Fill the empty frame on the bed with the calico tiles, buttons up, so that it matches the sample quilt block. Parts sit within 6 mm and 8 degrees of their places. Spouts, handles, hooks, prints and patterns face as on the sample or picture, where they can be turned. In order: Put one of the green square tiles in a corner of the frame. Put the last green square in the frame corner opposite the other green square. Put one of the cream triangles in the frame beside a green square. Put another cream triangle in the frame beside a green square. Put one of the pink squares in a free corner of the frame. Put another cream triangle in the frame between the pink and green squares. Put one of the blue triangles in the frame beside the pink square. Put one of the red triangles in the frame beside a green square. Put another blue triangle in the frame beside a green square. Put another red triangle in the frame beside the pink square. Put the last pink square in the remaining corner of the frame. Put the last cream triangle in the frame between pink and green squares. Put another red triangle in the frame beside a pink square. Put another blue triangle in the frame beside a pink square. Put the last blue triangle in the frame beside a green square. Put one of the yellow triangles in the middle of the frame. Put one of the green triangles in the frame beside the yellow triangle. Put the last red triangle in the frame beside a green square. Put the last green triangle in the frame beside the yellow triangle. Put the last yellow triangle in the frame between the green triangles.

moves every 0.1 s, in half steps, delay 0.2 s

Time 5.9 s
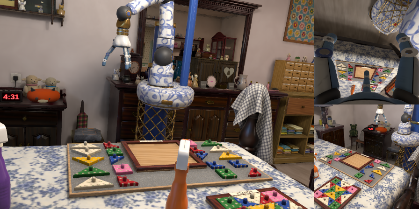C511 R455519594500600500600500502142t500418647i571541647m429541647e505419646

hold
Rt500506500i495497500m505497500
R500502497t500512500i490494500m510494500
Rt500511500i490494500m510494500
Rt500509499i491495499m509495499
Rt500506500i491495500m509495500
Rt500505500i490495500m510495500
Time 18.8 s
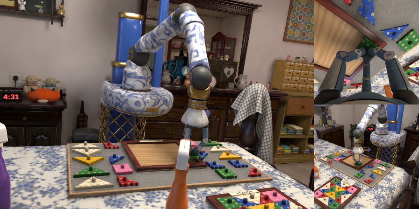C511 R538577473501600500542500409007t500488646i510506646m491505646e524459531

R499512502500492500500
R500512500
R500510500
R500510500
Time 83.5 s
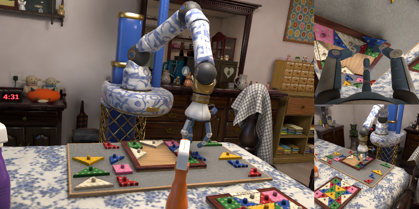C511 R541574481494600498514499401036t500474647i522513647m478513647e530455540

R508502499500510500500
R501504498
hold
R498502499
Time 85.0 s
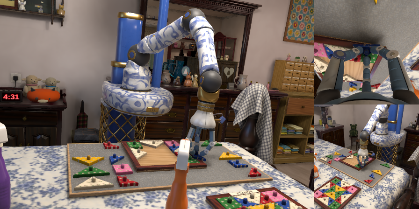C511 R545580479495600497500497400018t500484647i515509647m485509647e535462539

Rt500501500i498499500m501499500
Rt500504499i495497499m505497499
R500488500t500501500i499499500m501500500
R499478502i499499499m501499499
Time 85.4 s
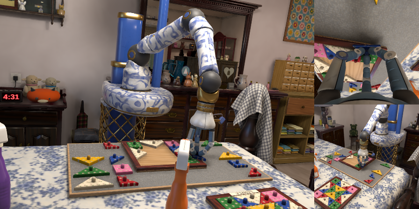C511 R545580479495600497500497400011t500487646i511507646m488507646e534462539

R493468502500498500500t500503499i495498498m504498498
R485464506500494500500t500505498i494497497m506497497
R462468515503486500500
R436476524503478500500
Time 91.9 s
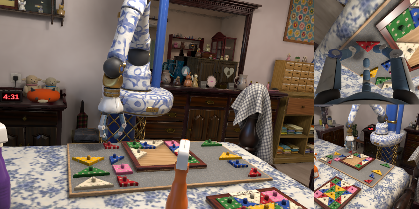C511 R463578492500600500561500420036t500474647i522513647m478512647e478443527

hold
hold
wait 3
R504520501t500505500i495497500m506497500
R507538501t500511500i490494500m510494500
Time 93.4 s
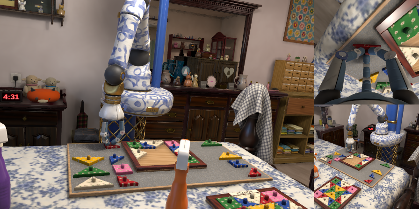C511 R464584492499600500560501420010t500487646i511506646m490506646e477447523

R506468502500496500500t500503498i496498498m505497497
R513462503500488500500m506497497
R533460507500472500500t500504498i495497497m505497497
R555462512501454498500t500503499i495498498
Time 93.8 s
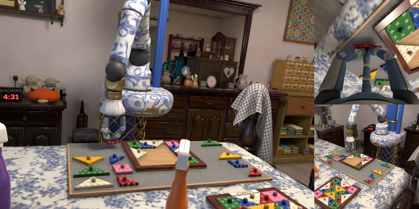C511 R465579492500600500562500422005t500489645i510506645m492505645e478444526

R580476517501432498500
R600492521500416500500
R609500523500412500500i496498498e545494514
R609500523500410500500
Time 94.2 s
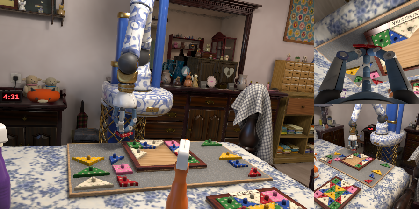C511 R478572495500600500587500451004t500489645i509505645m492504645e483438533

R609500523500410500500
R604500522501414498500
R593504520501422498500
R574510517500438500500
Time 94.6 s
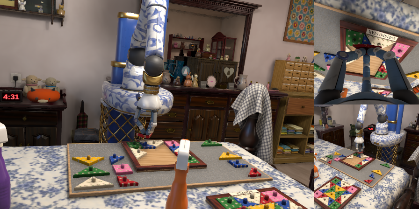C511 R501573500500600500599500515004t500489645i509505645m492504645e492437536

R552520512500456500500
R535526508500472500500
R516520503501486498500
R504510501
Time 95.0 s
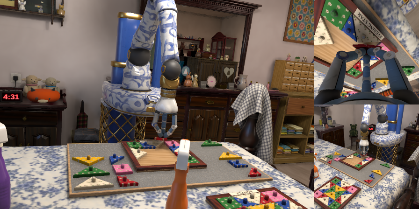C511 R515576503499600500585501553004t500489645i509505645m492504645e498439535

hold
R500502500
hold
hold
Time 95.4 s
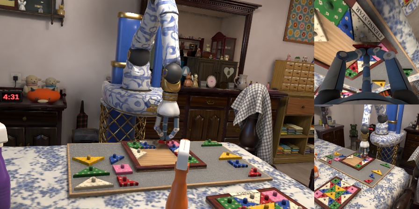C511 R517578503500600501582500557004t500489645i509505645m492504645e500441533

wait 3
R498502499500496500500
R497504495500490500500
R496506492500486500500
R498508496500490500500
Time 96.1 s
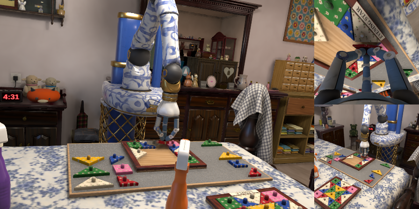C511 R516578503500600500581500558004t500489645i509505645m492504645e500442533

R500510500
R499510502
R499510502
R501508506
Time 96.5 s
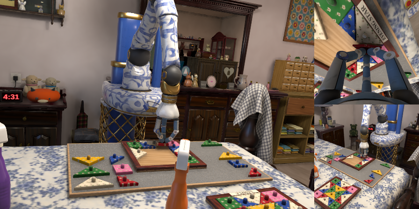C511 R516580502500600500578500563004t500489645i509505645m492504645e499443531

R502506507
R501504508
hold
R500502503
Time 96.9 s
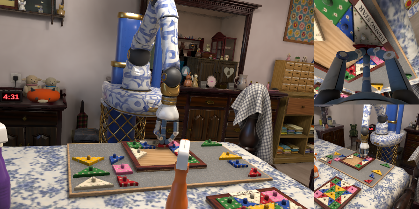C511 R516582503500600500578500563004t500489645i509505645m492504645e500444530

hold
hold
hold
Rt500502499i497499499m503499499
Rt500501500i499500500m501500500
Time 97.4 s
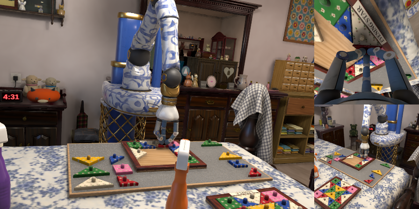C511 R516582504500600500578500563004t500489645i509505645m492504645e501444530

Rt500499500i501500500m499500500
Rt500498500i501501500m499501500
Rt500497500i502501500m498501500
Rt500497500i503502500m498501500
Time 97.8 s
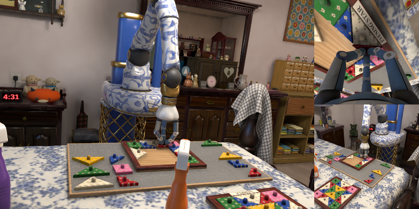C511 R516582504500600500578500563007t500488646i510506645m491505646e500444530

Rt500492500i507504500m492505500
Rt500489501i510506501m489507501
Ri509505501m490506501
Rt500494501m493504501
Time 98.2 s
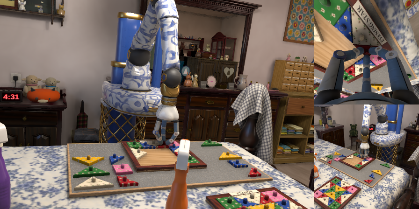C511 R516582504500600500578500563017t500482645i514508645m487508645e500444530

hold
hold
R500494500i501501500
R500482500
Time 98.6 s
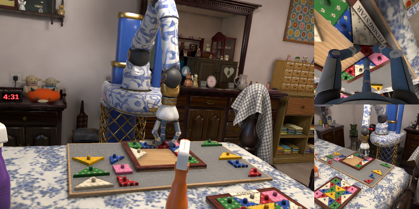C511 R516582504500600500578500563035t500474647i522512646m478513647e500444530

R498472499
R497464495
R490466484500502500500
R478478464500506500500
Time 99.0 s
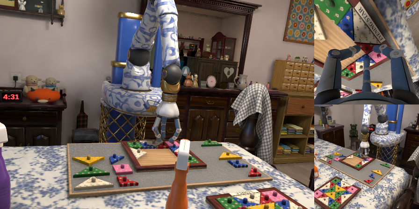C511 R516578504500600500578500563036t500474647i522513646m478513647e499442532

R465490439500510500500
R453498419500512500500
R446500408500512500500
R441500402499514502500e471530463
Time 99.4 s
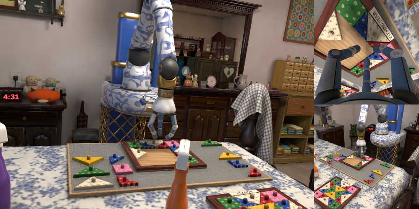C511 R511574494500600500581500559036t500474647i523513646m478513647e494440532

R441500402499514502500e474534463
R441500402499514502500e472538461
R441500402498514499500e471542460
R441500402498514499500
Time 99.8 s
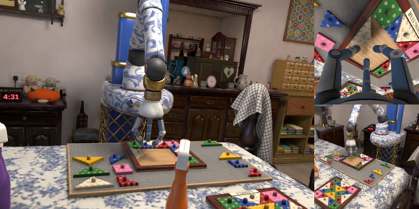C511 R499574474500600501586500550036t500474647i523513646m478513647e487447524

R445500407497514500500
R453504419499512502500
R463510438499510502500
R475518458
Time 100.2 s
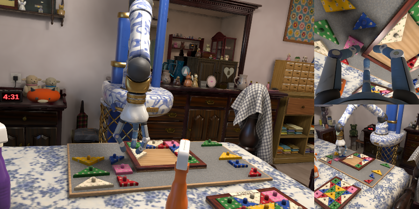C511 R487574454500600501591500541036t500474647i523513646m478513647e481457515

R485518474497504500500
R495512488
R500506497
R502504501
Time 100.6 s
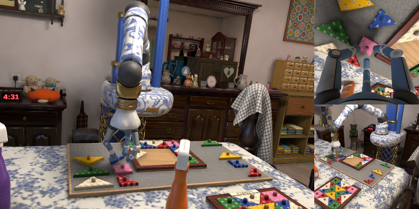C511 R482577446500600501593500537036t500474647i523513646m478513647e478465510

hold
hold
hold
hold
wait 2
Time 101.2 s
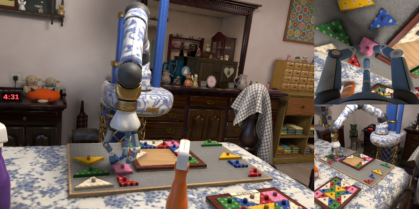C511 R482578446500600500593500537036t500474647i523513646m478513647e479466510

R502518501t500505500i497498500m504498500
R503536505t500510500i492495500m509495500
R502532504t500512500i490494500m511494500
R500514503i490494500m510494500
Rt500506500i496497500m505497500
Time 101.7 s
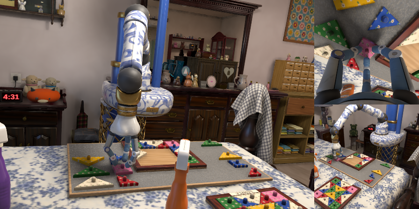C511 R483583446500600500593500537025t500481647i518511647m483510647e479468509

Ri496498500m503498500
Rt500504498i496498498m505497497
R500498500t500504497i495497497m506496496
R500490500t500503498i497498498m504497497
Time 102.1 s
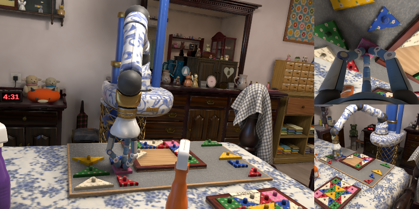C511 R483584446500600500593500537010t500488647i511507647m489507647e479469509

R502478501i496498498m504497498
R506468505t500504498i495498497m505496497
R515462510t500505498m506496497
R534460525500502500500
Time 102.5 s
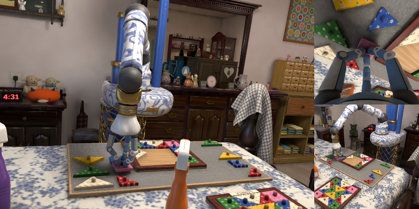C511 R483581446500600500593500537008t500488646i511506646m490506646e479467509

R555462540500504500500
R567482551501504498500
R567502551503504500500
R552518538502504501500i495498498
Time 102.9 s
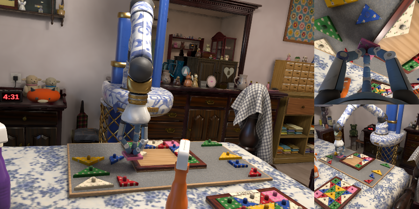C511 R491573453500600499593500536007t500489646i511506645m490506646e482459514

R535524527
R517520514
R506512505501500498500
hold
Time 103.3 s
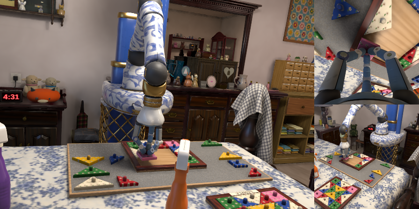C511 R501577460499600500594501534007t500489646i511506646m491506646e489456516

hold
R498500499
hold
hold
hold
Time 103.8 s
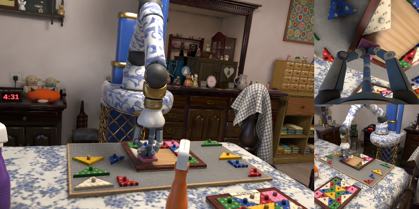C511 R501578460500600500594500534007t500489646i511506646m491506646e489457516

hold
R500502500500506500500
R502506501500516500500
R503510500500520500500
R503512500500514500500
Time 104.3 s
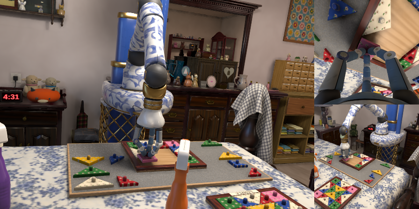C511 R501578460500600500595500530007t500489646i511506646m491506646e489457516

R500512500
R499510502
R498508499
R497508495
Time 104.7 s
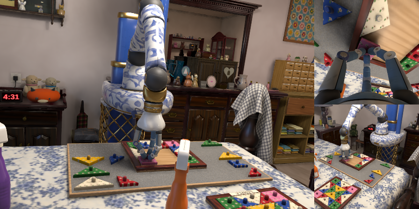C511 R502581460500600500597500522007t500489646i511506646m491506646e490459515

R495506493
R495504496m505495497
R497502497
R497500497
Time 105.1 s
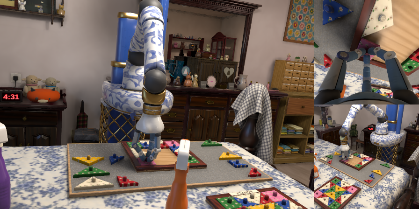C511 R501582459500600501597500523007t500489646i511506646m491506646e490460514

hold
hold
Rt500504498i495498498
Rt500502499i497499499m502498499
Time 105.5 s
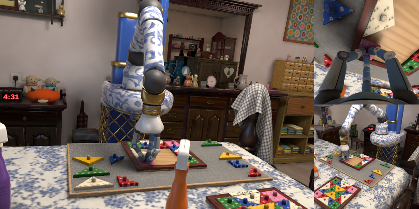C511 R501582459500600500597500523007t500489646i511506646m490506646e490461514

Rt500499500i501500500m499500500
hold
Rt500498500i502501500m499501500
Rt500498500i502501500m498501500
Rt500496500i503502500m497502500
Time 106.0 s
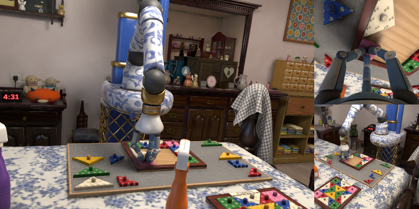C511 R500582459500600500597500523010t500488646i512507646m489507647e490461514

Rt500491500i508505500m491505500
Rt500489500i509506500m490505500
hold
Ri504502501m495502500
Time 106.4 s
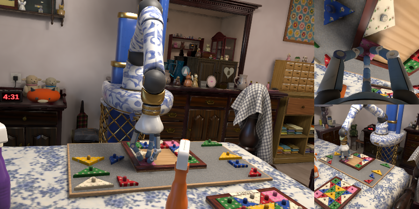C511 R500582459500600500597500523022t500481646i517510646m484510646e490461514

Rt500498500
hold
R500492500
R500480500
R497468497
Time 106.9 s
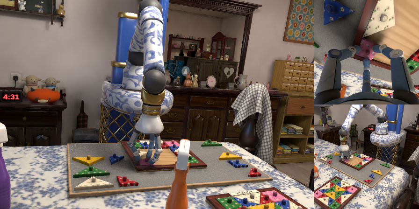C511 R500582459500600500597500523036t500474646i523513647m478513646e490461514

R494462492500502500500
R479468475498506499500
R461480457497512500500
R438490433497520500500
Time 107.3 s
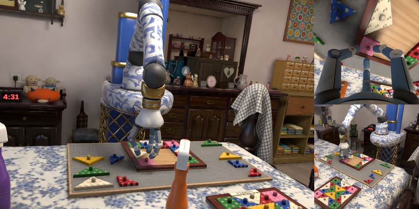C511 R500577458500600500598500522036t500474646i523513647m478513646e489458516

R421496414497526500500
R412500403497528500500
R408502401496530499500
R418504408494528501500
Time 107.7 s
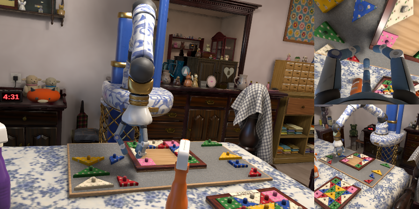C511 R488574445500600499600500509036t500474646i523513647m478513646e483463512

R432506423494522501500
R449512442496516499500
R465518461497512500500
R479518478
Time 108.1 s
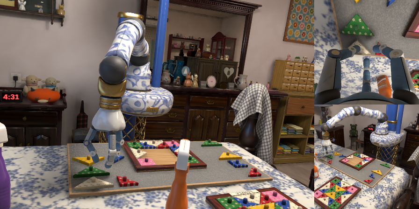C511 R471574426500600497599500490036t500474646i523513647m478513646e475483504

R493512489497502500500
R498504496
R500502500
hold
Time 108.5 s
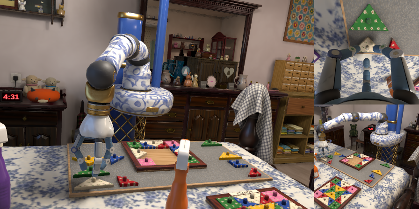C511 R466578420500600496599500484036t500474646i523513647m478513646e473495502

hold
hold
R500500500
hold
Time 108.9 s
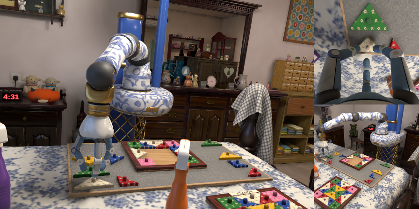C511 R466578420500600495599500484036t500474646i523513647m478513646e472495502

hold
R500502500i499500500
R502520501t500505500i494497500m505497500
R503536503503500500500t500511500i490494500m510494500
R503530503t500511500i489494500m510494500
R502514501t500510500i495497500m509495500
Rt500504500i495497499
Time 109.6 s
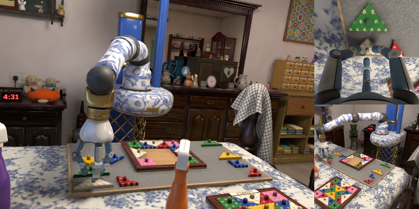C511 R466582421500600496599500484027t500479646i518511647m481511647e473498502

Rt500501500m502499499
Rt500504498i492495497m506497497
R500498500i492495496m507496496
R500488500i494497497m505497497
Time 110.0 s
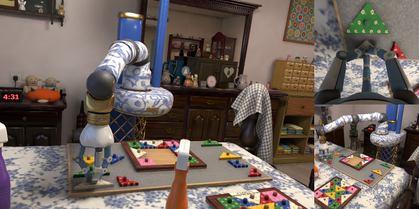C511 R466584421500600497599500484010t500487646i511506647m489506647e473500501

R500478500t500504498i494497497m505497497
R505468504
R512462510
R528458523500502500500m506497497
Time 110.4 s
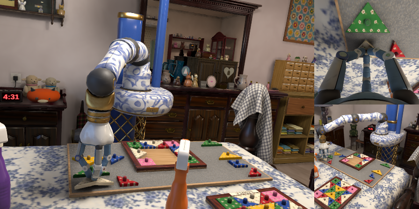C511 R466582421500600496599500484006t500488646i509505646m490505646e473498502

R546462538
R569474558t500505498i493496496m506496497e548400527
R583490572t500506497i492496495m507496496
R589498577i491495495m508495496
